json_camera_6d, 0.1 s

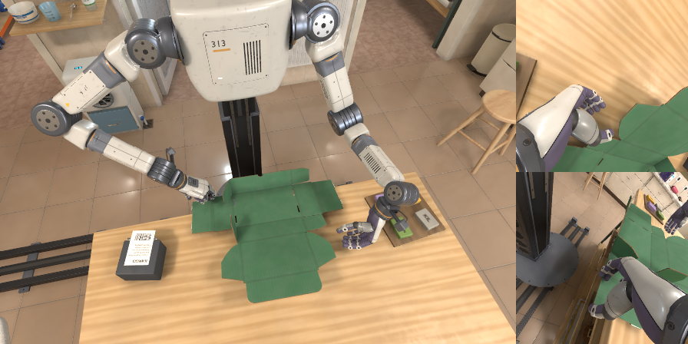R -222 93 1095, -10 58 81, 99 -3 15, 58, tips 15 11 125, 24 84 125, 6 83 125, -10 40 66, -21 39 60. L 273 207 917, -89 29 37, -43 -78 -44, 44, tips 15 -17 125, 21 -76 125, 4 -76 125, -12 -77 122, -28 -79 109. Base. Camera 1762, -4 -56 -82
{"right": {"position": [-0.222, 0.093, 1.095], "rotation": [-0.112, -0.817, 0.565, 0.988, -0.034, 0.148], "gripper": 0.058, "thumb": [0.015, 0.011, 0.125], "index": [0.024, 0.084, 0.125], "middle": [0.006, 0.083, 0.125], "ring": [-0.010, 0.040, 0.066], "little": [-0.021, 0.039, 0.060]}, "left": {"position": [0.273, 0.207, 0.917], "rotation": [-0.160, 0.551, -0.819, -0.435, -0.784, -0.443], "gripper": 0.044, "thumb": [0.015, -0.017, 0.125], "index": [0.021, -0.076, 0.125], "middle": [0.004, -0.076, 0.125], "ring": [-0.012, -0.077, 0.122], "little": [-0.028, -0.079, 0.109]}, "base": [0.000, 0.000, 0.000]}

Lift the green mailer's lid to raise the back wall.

{"right": {"position": [-0.222, 0.094, 1.098], "rotation": [-0.113, -0.818, 0.564, 0.988, -0.033, 0.150], "gripper": 0.058, "thumb": [0.015, 0.011, 0.125], "index": [0.024, 0.084, 0.125], "middle": [0.007, 0.084, 0.125], "ring": [-0.010, 0.040, 0.067], "little": [-0.021, 0.039, 0.060]}, "left": {"position": [0.266, 0.218, 0.916], "rotation": [0.036, 0.615, -0.788, -0.421, -0.706, -0.570], "gripper": 0.044, "thumb": [0.015, -0.017, 0.125], "index": [0.021, -0.077, 0.125], "middle": [0.004, -0.076, 0.125], "ring": [-0.013, -0.076, 0.121], "little": [-0.028, -0.079, 0.109]}, "base": [0.000, 0.000, 0.000]}
